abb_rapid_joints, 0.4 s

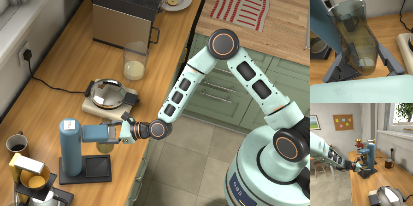R joints 78 65 48 117 5 -53 -48, 559 -413 137, 74 -53 -41, -58 -82 0, 71. Torso joints 297. Camera 947 375 1469, -38 -49 -78, -87 47 13
MoveAbsJ [78.1,64.8,47.7,116.8,4.8,-52.6,-47.8], vmax, fine, tool0;
g_MoveTo 71.1;
Set_torso [297.3];

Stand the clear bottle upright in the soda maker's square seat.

MoveAbsJ [70.2,65.7,47.7,115.0,10.5,-56.8,-48.6], vmax, fine, tool0;
g_MoveTo 65.2;
